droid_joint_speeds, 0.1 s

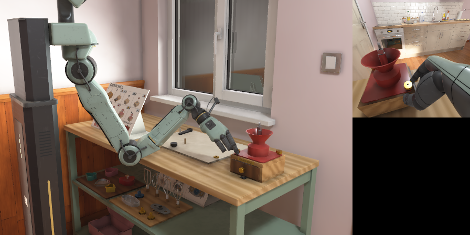R joints 28 21 113 -35 -94 82, 573 -386 102, 55 -24 -80, -39 -92 0, 19, tips 20 32 148, 19 86 151, 8 53 89, -13 48 79. Torso joints 512. Base. Camera -443 -1420 573, 56 80 -23, 82 -57 0

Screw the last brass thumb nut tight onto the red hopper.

[0.22, -0.09, 0.15, 0.37, 0.18, -0.35, 0.87, 0.000, 0.000, 0.000, 0.000, 0.000, 0.000, 0.000, 0.000, 0.000, 0.000, 0.000, 0.000, 0.000, 0.000, 0.000, 0.00]
